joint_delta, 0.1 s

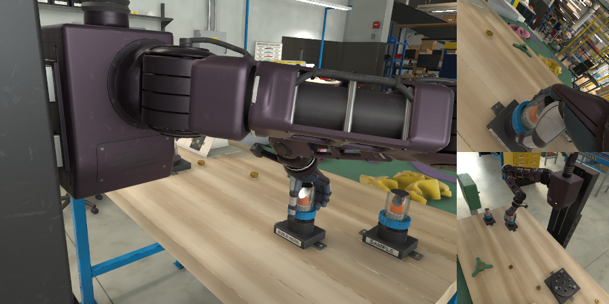R joints 86 56 -110 140 33 -74 91, 400 -128 70, 0 1 -100, 99 10 0, 53, tips 14 7 104, 18 72 105, 4 73 105, -10 66 102, -23 68 91. Torso joints 686. Base. Camera -154 -488 380, 65 70 -29, 74 -67 4

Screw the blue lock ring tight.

R584414397499521416715485t498517498i499489499m500494499r500498500l500500500 T502 B500500500
